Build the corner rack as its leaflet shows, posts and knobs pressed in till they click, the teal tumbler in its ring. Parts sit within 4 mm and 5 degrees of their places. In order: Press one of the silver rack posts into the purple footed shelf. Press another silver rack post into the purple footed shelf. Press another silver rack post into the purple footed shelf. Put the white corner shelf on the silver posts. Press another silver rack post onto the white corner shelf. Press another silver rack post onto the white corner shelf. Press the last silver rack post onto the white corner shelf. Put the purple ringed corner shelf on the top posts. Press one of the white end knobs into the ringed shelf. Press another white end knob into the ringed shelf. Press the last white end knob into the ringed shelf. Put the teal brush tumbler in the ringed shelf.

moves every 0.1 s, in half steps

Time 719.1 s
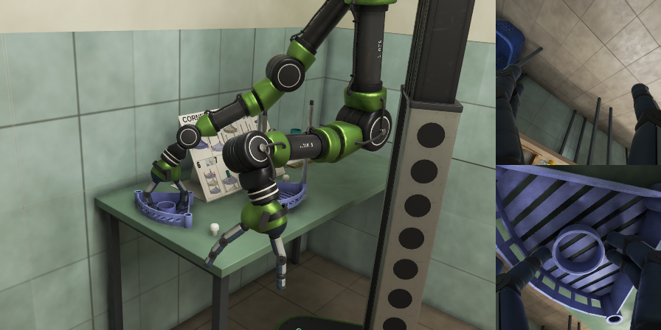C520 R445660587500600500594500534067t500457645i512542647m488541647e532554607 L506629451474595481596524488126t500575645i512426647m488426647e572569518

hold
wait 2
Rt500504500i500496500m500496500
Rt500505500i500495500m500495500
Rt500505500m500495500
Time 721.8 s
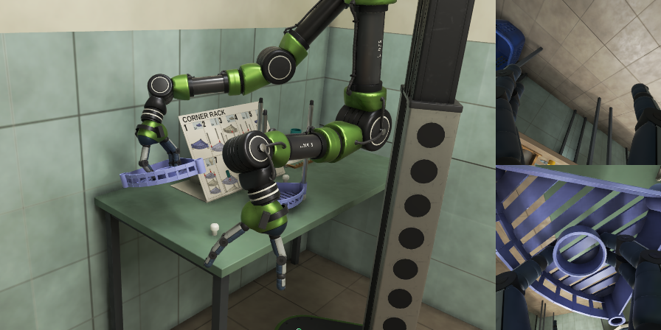C520 R447622567529595491561489578049t500467645i512533647m488534646e524549605 L507629451474595481596524488126t500575645i512426647m488426647e572569518

R550384404513446509500
R556380408513448513500
R562380411509450515500
R563380415503450516500
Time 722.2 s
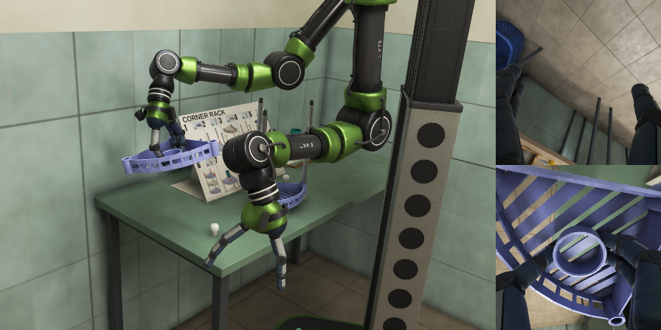C520 R455604553522597505538487592049t500467645i512533647m488534646e529551597 L506629451474595481596524488126t500575645i512426647m488426647e572569518

R565380415496450518500
R565380417490448517500
R565382417486444519500
R563382417484442519500
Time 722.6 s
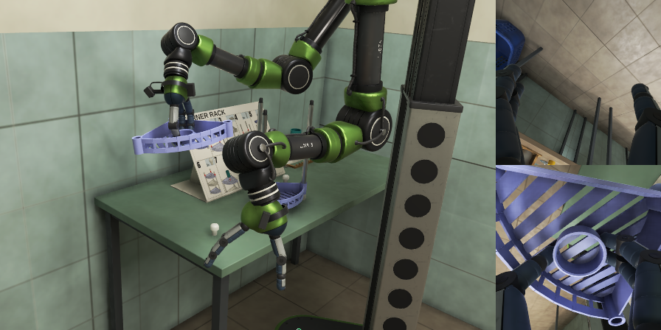C520 R464585540511599505511494599049t500467645i512533647m488534646e534553592 L506629451474595481596524488126t500575645i512426647m488426647e572569518

R563384417484444519500
R559390423488448517500
R556400429491454515500
R547416442495462514500
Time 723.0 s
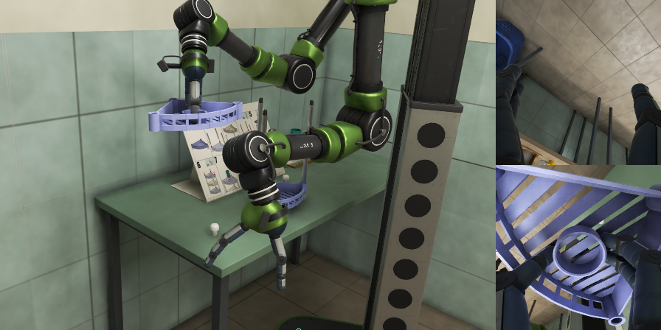C520 R473569527500600500484500599049t500467645i512533647m488534646e535552587 L506629451474595481596524488126t500575645i512426647m488426647e572569518

R538434453497472512500
R526456472499482508500
R515476487
hold
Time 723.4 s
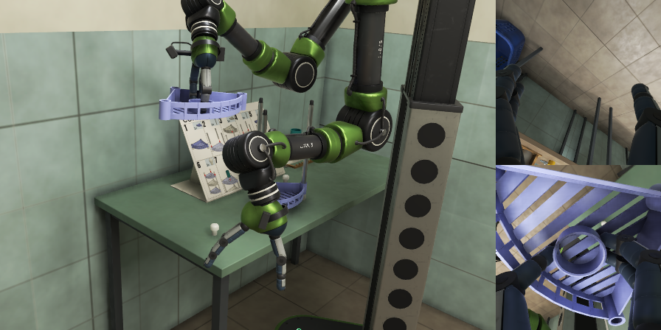C520 R476562522495600500474499596049t500467645i512533647m488534646e535550583 L506629451474595481596524488126t500575645i512426647m488426647e572569518

hold
hold
hold
B499498500
B497491500
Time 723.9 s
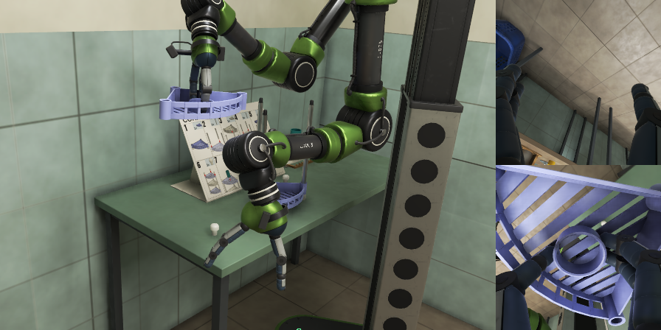C520 R477562522496600500473499596049t500467645i512533647m488534646e535550583 L507629451474595481596524488126t500575645i512426647m488426647e572569518

B494482500
R505496506498500500500 B491472500
B488463499
R507496509 B486454499
